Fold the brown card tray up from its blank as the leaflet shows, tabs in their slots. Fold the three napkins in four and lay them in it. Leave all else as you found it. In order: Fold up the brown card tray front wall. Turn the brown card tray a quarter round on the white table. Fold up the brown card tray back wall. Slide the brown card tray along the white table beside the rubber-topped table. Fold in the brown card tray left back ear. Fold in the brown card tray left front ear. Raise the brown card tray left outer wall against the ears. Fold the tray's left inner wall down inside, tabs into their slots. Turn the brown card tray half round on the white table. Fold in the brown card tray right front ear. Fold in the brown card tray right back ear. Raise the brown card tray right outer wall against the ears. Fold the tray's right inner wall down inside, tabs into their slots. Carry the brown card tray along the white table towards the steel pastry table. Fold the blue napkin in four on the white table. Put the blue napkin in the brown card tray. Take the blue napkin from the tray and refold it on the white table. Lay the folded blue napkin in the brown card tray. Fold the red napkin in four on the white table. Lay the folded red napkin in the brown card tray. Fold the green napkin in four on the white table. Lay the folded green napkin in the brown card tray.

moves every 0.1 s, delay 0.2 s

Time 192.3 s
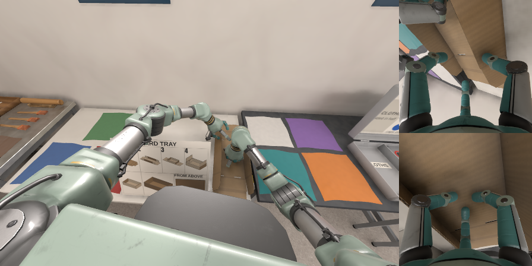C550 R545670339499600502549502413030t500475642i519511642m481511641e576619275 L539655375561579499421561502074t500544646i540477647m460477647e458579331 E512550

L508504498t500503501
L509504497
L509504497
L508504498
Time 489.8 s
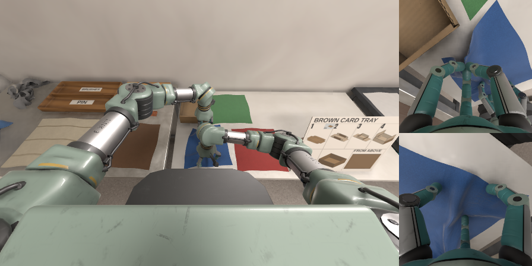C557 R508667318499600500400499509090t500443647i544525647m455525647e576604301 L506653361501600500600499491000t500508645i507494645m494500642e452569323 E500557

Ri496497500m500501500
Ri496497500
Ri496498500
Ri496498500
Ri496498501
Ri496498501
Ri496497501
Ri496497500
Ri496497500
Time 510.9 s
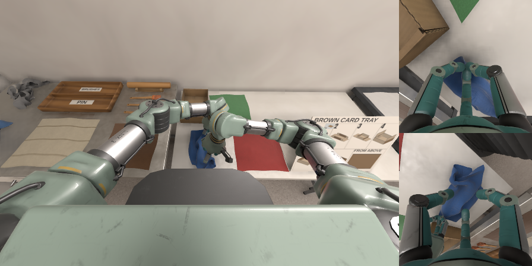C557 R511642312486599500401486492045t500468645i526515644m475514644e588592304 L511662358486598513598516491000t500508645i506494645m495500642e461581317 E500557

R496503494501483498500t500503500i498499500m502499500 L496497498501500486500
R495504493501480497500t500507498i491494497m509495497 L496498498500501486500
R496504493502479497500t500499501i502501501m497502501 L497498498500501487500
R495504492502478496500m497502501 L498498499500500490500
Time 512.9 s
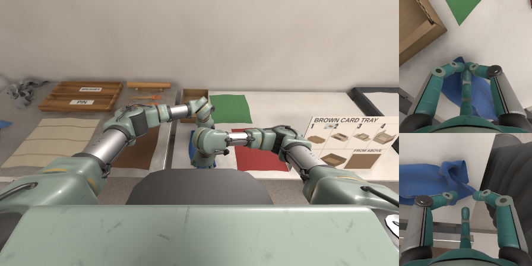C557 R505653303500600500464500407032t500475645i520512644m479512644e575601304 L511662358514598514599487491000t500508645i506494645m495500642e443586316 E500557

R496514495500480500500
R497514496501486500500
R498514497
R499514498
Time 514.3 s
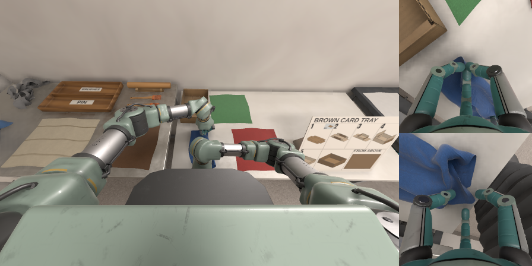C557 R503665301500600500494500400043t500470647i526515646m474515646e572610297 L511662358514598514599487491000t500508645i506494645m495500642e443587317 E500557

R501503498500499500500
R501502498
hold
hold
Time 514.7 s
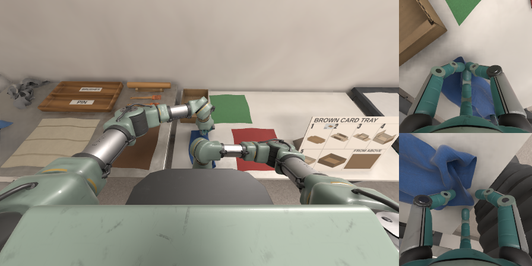C557 R503666300500600500494500400043t500470647i526515646m474515646e573610296 L511662358514598514599487491000t500508645i506494645m495500642e443587317 E500557

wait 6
R500499499
R500500499
R500501499
R500501499
R500501499
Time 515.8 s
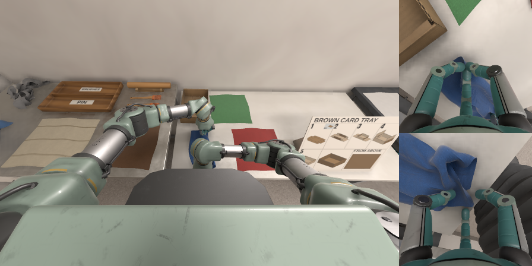C557 R504667300500600500495500400043t500470647i526515646m474515646e573611295 L511662358514598514599487491000t500508645i506494645m495500642e443587317 E500557

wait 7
Rt500504500i496498500m504498500
hold
Rt500504500i496498500
Rt500504500i496498500m504498500
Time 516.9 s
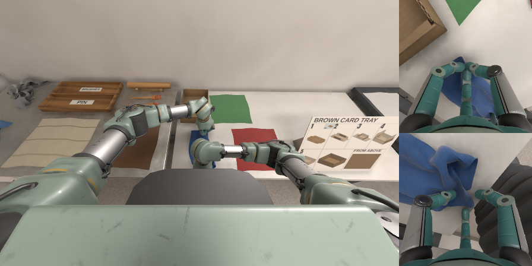C557 R504667301500600501495501400040t500472646i524514646m476514646e573611295 L511662358514598514599487491000t500508645i506494645m495500642e443587317 E500557

Ri496498500
Rt500503500i496497500m504498500
Rt500503500i496497500m504498500
Rt500503501i496497500m504498500
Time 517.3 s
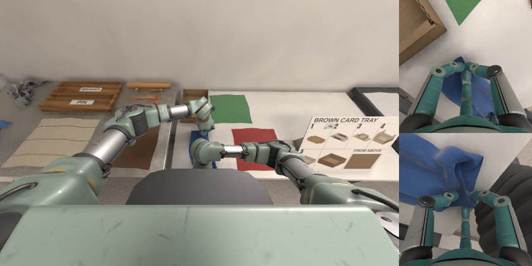C557 R504667301500600500495500400030t500477646i519512646m480512646e573611295 L511662358514598514599487491000t500508645i506494645m495500642e443587317 E500557

R500501498t500503501i496498500m504497500
Rt500503501i496498500m504497500
Rt500504500i496498500m504497500
R500501498t500504500i496498500m504497500
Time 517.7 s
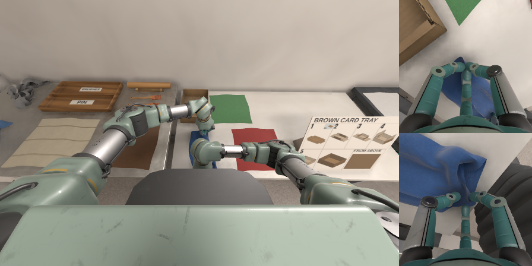C557 R504667301500600501495501400021t500481646i515509646m484509646e573611295 L511662358514598514599487491000t500508645i506494645m495500642e443587317 E500557

Rt500504500i496497500m504497500
R500500498t500504500i496497500m504498500
Rt500504500i496497500m505498500
Rt500504501i495497500m505497500
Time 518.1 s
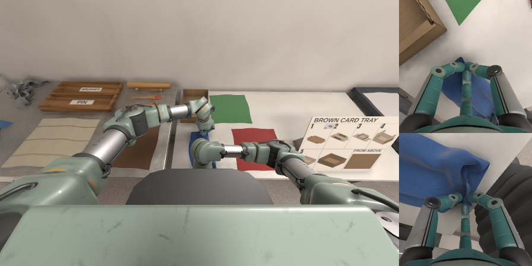C557 R504667301500600500495500400012t500485646i511507647m488506647e573611295 L511662358514598514599487491000t500508645i506494645m495500642e443587317 E500557

Rt500505500i495497499m505497499
Rt500505500i495496499m505497499
Rt500501499i494496499m506497499
Ri496497499
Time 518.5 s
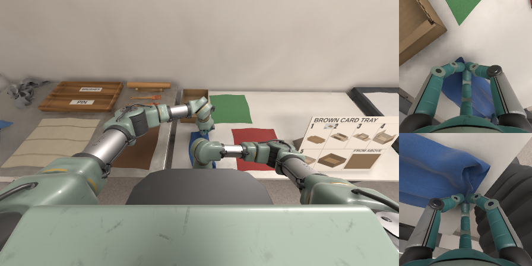C557 R504667301500600500495500400004t500489647i508505648m492504647e573611296 L511662358514598514599487491000t500508645i506494645m495500642e443587317 E500557

Rt500502499i497498498m504499498
R500501499t500508497i491495494m509496494
R500500499t500513494i485492490m515493490
Rt500516492i481489487m519490487
hold
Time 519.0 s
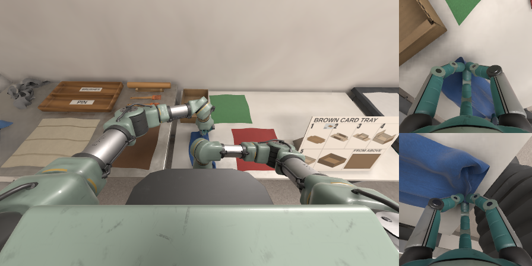C557 R504667301500600500495500400003t500489647i507504648m492503648e573611296 L511662358514598514599487491000t500508645i506494645m495500642e443587317 E500557

R500501498
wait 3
R500493500
R501488501
R501483503500501500500
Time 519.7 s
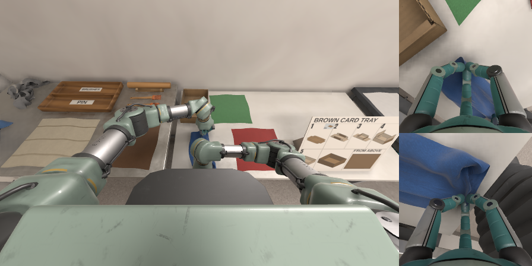C557 R504667300500600500495500400001t500490647i507504647m493504647e573611296 L511662358514598514599487491000t500508645i506494645m495500642e443587317 E500557

R501480503
R502478506
R503475510
R503474513
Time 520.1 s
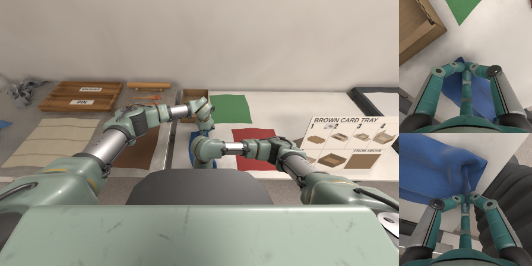C557 R504663301500600500494500400001t500490647i507504647m493504647e573608298 L511662358514598514599487491000t500508645i506494645m495500642e443587316 E500557

R503473515
R503473514
R503475513e504483512
R502482509
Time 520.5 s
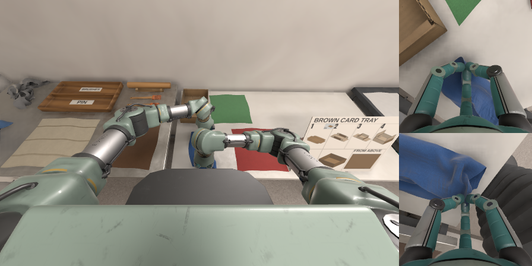C557 R505655305500600500494500400001t500490647i507504647m493504647e574601303 L511662358514598514599487491000t500508645i506494645m495500642e443587317 E500557

R501490504
hold
hold
hold
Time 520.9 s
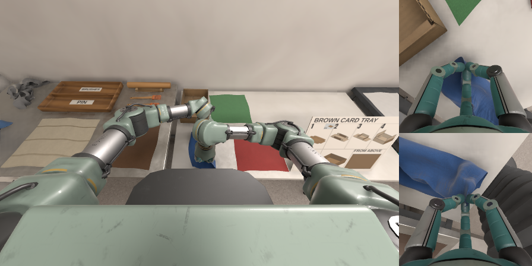C557 R506648309500600500494500400001t500490647i507504647m493504647e575597307 L511662358514598514599487491000t500508645i506494645m495500642e443587316 E500557

Li472519474m525511479
Lt500487491i481513484m516506489
Lt500506499i502501497m496494500
Lt500519502i518492502m481486505
Lt500522502i521490502m478484505
Lt500516502i519491503m481487504
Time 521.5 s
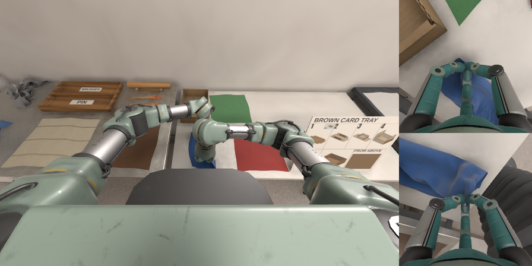C557 R506648309500600500494500400001t500490647i507504647m493504647e575596307 L511662358514598514599487491002t500511644i507494644m493499641e443586316 E500557

Li508496501m492494502
Lm498498500
Lm501500500
hold
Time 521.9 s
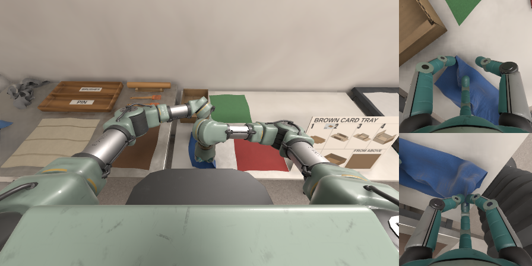C557 R506648309500600500494500400001t500490647i507504647m493504647e575596307 L511662358514598514599487491045t500530646i526485647m474485647e443586316 E500557

L499498499
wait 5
L500498498
hold
L499497498
L498495499
L497492498t500503500i502499500m497499500
L495486498500501499500
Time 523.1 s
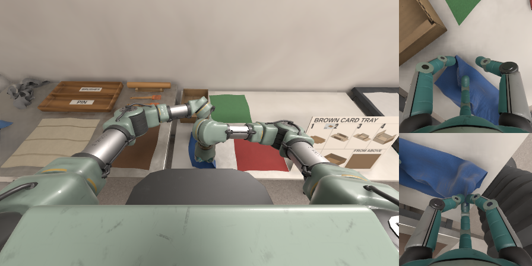C557 R506648309500600500494500400001t500490647i507504647m493504647e575596307 L511661358514598514599487491044t500530646i526485647m474485646e443586317 E500557

L492480496500501498500m498499500
L488474495500500497500
L485471493500500497500t500504500i504498500m496498500
L481471492500500494500t500505500i505497500m496497500
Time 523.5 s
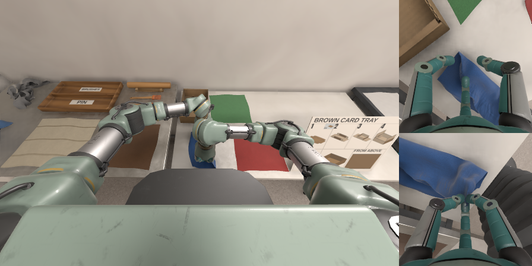C557 R506648309500600500494500400001t500490647i507504647m493504647e575596307 L509657358515598514599486491049t500533646i528484647m472484647e440585317 E500557

R500498499 L477473490500500491500
R501495500 L473476488500500488500m498499500
R501491501500500501500 L472478486500499487500
R503482504501500504500 L471478486501499487500
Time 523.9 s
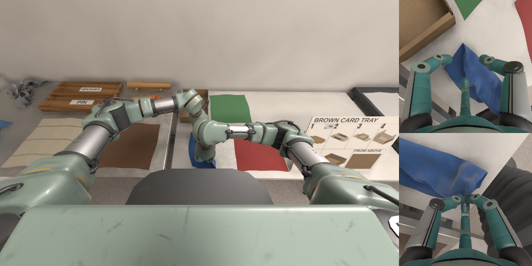C557 R506648309500600500494500400001t500490647i507504647m493504647e575596307 L503648355522596514597479491059t500538646i533481647m468481647e429581317 E500557

R505475506502500507500 L471479486501499488500
R507466508504500510500 L471479486501500488500
R508462508504500511500 L472479486501500488500
R509458509504500512500e526486498 L472479486500500487500
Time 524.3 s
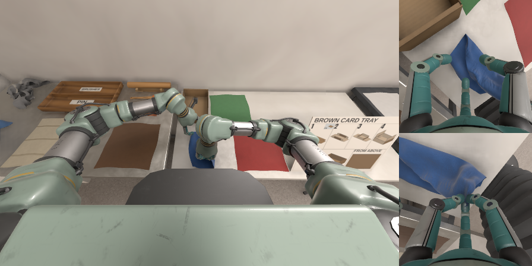C557 R507643310495600501494501400001t500490647i507504647m493504647e578594308 L494641351536592515593465492060t500538646i533481647m467481647e412582312 E500557

R509458510504500512500e525486497 L472479486500500487500
R509458510504500512500e525487496 L471480486500500487500
R509458511504501511500e524485497 L473481487501500488500
R510460510503501511500e524488495 L481486490501500491500
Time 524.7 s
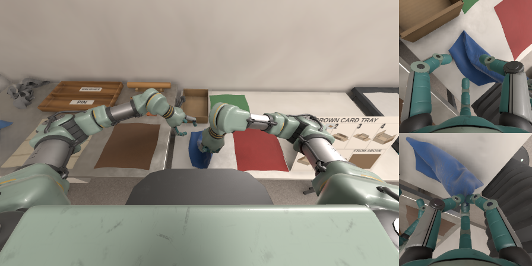C557 R509630314482598506494505400001t500490647i507504647m493504647e586589307 L485635347549586516587452491060t500538646i533481647m467481647e397582304 E500557

R510461511503501512500 L490491494
R511463511502501513500
R511464511502501513500
R512464511502501513500
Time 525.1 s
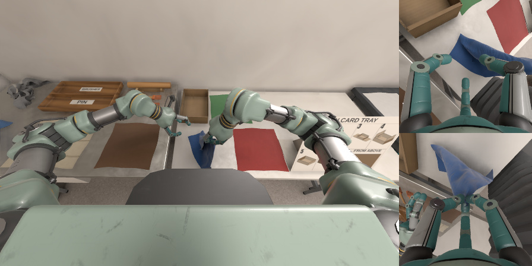C557 R512616318470595510492508401001t500490647i507504647m493504647e595584306 L479630345557581516582444491060t500538646i533481647m467481647e388582296 E500557

R511464511503501513500
R510464511503501513500
R510464511503501513500e517497488
R510464511502501512500e516499489
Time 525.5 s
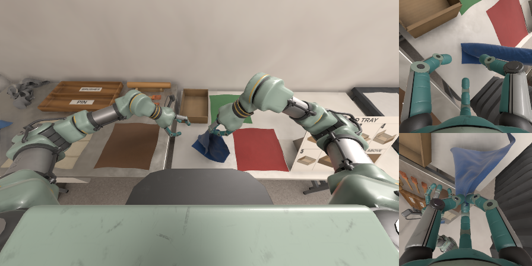C557 R515605322456589513489509401001t500490647i507504647m493504647e602582302 L479630345557581516582444491060t500538646i533481647m467481647e387582295 E500557

R510464512502502513500
R510465512502502512500
R509467510502501512500
R507475507502501509500
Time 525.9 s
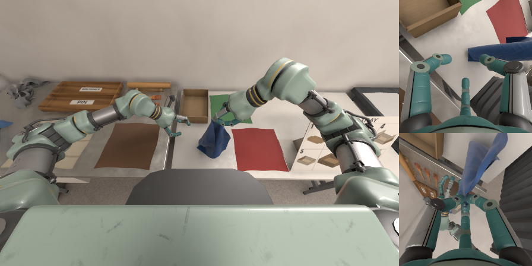C557 R518593326444581516486510401001t500490647i507504647m493504647e608580299 L479630345557581516582444491060t500538646i533481647m467481647e387582295 E500557

hold
hold
hold
hold
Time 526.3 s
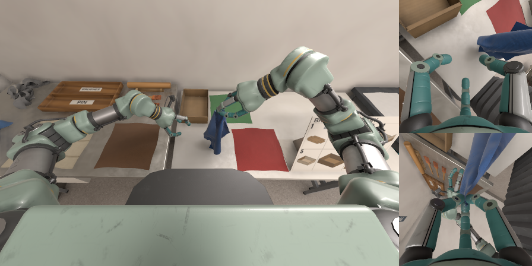C557 R520586329437575518484511402001t500490647i506504647m493504647e611579296 L479630345557581516582444491060t500538646i533481647m467481647e387582295 E500557

hold
hold
hold
hold
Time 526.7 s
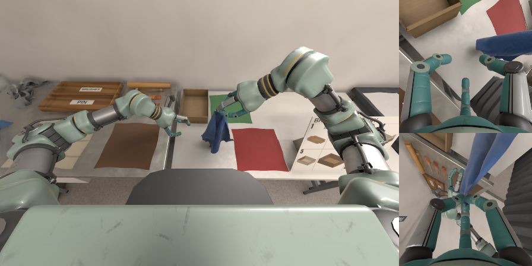C557 R520586329437575518484511402001t500490647i506504647m493504647e612579296 L479630345557581516582444491060t500538646i533481647m467481647e387582295 E500557

hold
hold
hold
hold
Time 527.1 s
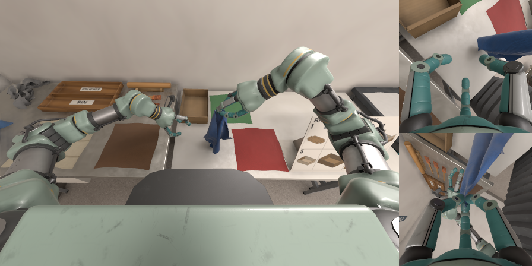C557 R520586329437575518484511402001t500490647i506504647m493504647e612579296 L479630345557581516582444491060t500538646i533481647m467481647e387582295 E500557

hold
hold
hold
hold
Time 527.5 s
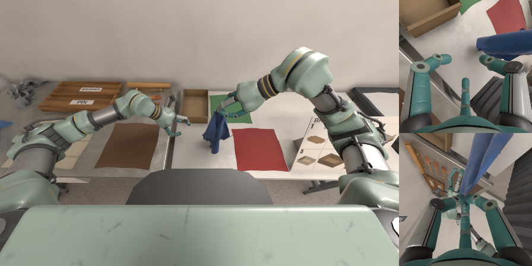C557 R520586329437575518484511402001t500490647i506504647m493504647e612579296 L479630345557581516582444491060t500538646i533481647m467481647e387582295 E500557

hold
hold
hold
hold
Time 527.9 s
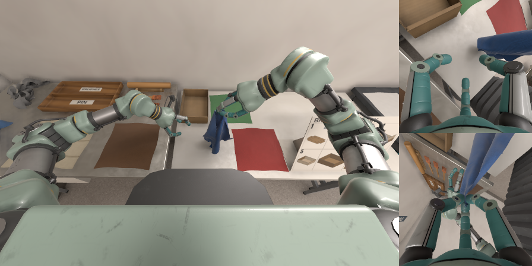C557 R520586329437575518484511402001t500490647i506504647m493504647e612579296 L479630345557581516582444491060t500538646i533481647m467481647e387582295 E500557

hold
hold
hold
hold
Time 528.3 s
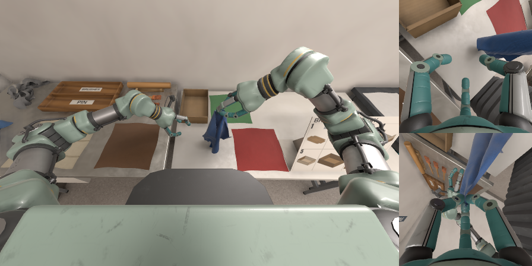C557 R520586329437575518484511402001t500490647i506504647m493504647e612579296 L479630345557581516582444491060t500538646i533481647m467481647e387582295 E500557

hold
hold
hold
hold
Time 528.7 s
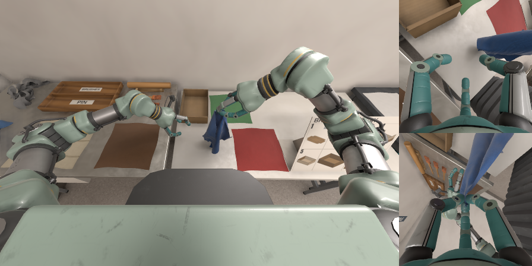C557 R520586329437575518484511402001t500490647i506504647m493504647e612579296 L479630345557581516582444491060t500538646i533481647m467481647e387582295 E500557

hold
hold
hold
hold
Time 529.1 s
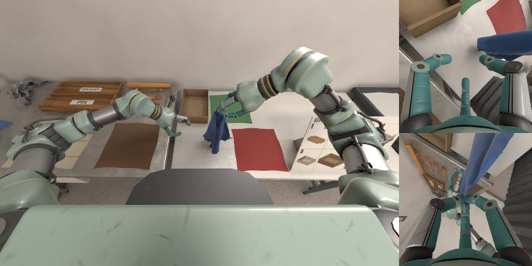C557 R520586329437575518484511402001t500490647i506504647m493504647e612579296 L479630345557581516582444491060t500538646i533481647m467481647e387582295 E500557

hold
hold
hold
hold
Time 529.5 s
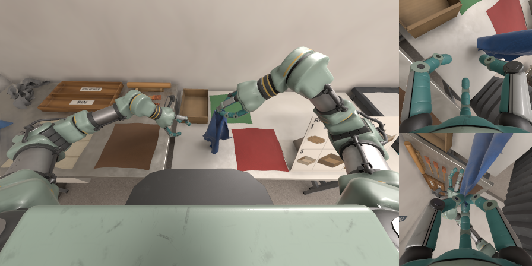C557 R520586329437575518484511402001t500490647i506504647m493504647e612579296 L479630345557581516582444491060t500538646i533481647m467481647e387582295 E500557

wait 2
R500497498497505499500
R500495498493511499500
R499492498490516498500
R499492499488518499500
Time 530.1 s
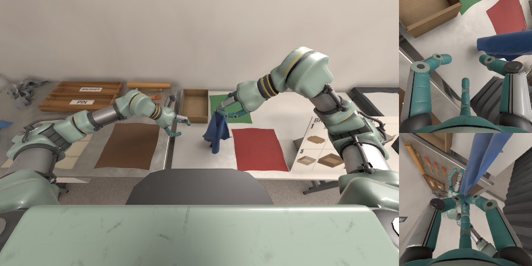C557 R520586329437576519482509402001t500490647i506504647m493504647e612579296 L479630345557581516582444491060t500538646i533481647m467481647e387582295 E500557

R499492499488519499500
R499492499488519499500
R500491498489518498500
R499491498489518498500
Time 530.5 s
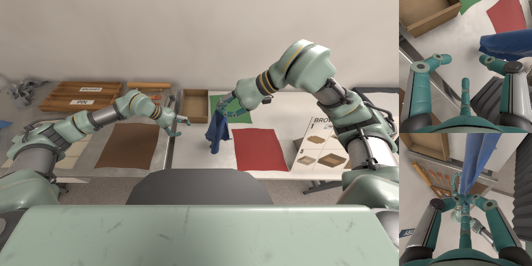C557 R520584329442579520465498406001t500490647i506504647m493504647e612573299 L479630345557581516582444491060t500538646i533481647m467481647e387582295 E500557

R499492498488518498500
R499492498488518499500
R499492499488518499500e494482509
R500492499489518499500
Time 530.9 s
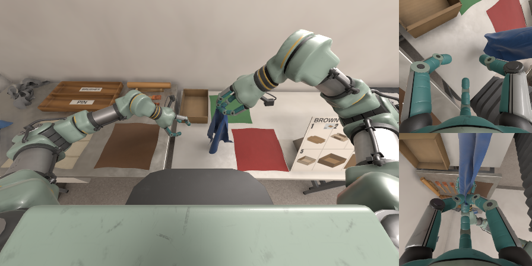C557 R520581329448583522444486418001t500490647i506504647m493504647e611565302 L479630345557581516582444491060t500538646i533481647m467481647e387582295 E500557

R500492499489518498500
R500492498488518498500
R499492498488518498500
R499493498488519499500
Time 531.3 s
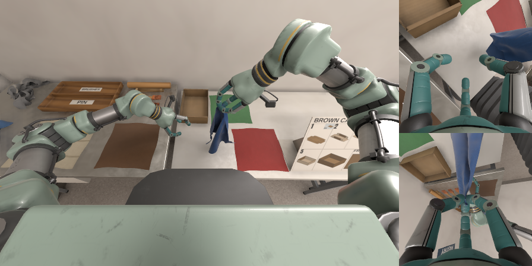C557 R520579329454586521428477434001t500490647i506504647m493504647e610558305 L479630345557581516582444491060t500538646i533481647m467481647e387582295 E500557

R499494499490519500500
R500494499491520501500
R501495499491520502500
R501496498491521502500 L500498498
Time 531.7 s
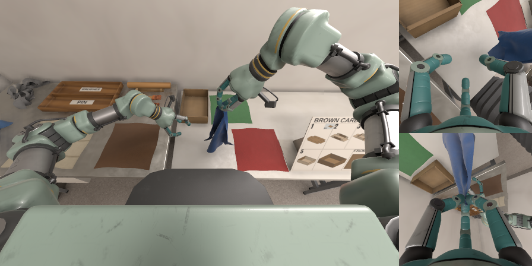C557 R520577329459589518416471454001t500490647i506504647m493504647e608550307 L479630345557581516582444491060t500538646i533481647m467481647e387582295 E500557

R501497498491521502500 L499497496499500498500
R501497499492521502500 L498496495499501497500
R501497499492521502500e499494501 L497495494499501495500
R501496499492521503500 L497494493499502495500
